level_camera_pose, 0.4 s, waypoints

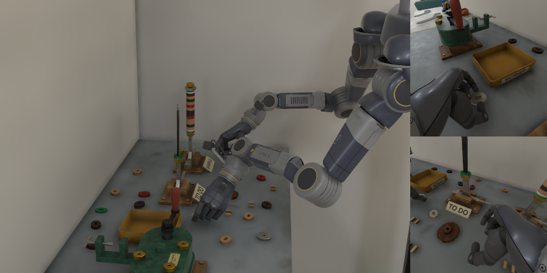R 91 703 1697, -1 87 -50, -100 1 4, 25, tips 16 19 107, 16 74 107, 6 44 74, -10 41 66, -21 39 59. L -19 764 1425, -48 87 15, 28 -1 96, 13, tips 18 -26 107, 17 -65 108, 6 -44 64, -10 -41 57, -22 -41 52. Base. Camera 782, 0 34 94, 100 -1 0
R523676674499587450400501504025t500500500i500500500m500500500r500500500l500500500 L495691606452587515528499596013t500500500i500500500m500500500r500500500l500500500 B500500500

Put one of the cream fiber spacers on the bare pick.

R523676674499587450400501504024t500499500r500500499 L494677611455587522542499591000t500494497i501508497m500499499r499498498l500499498
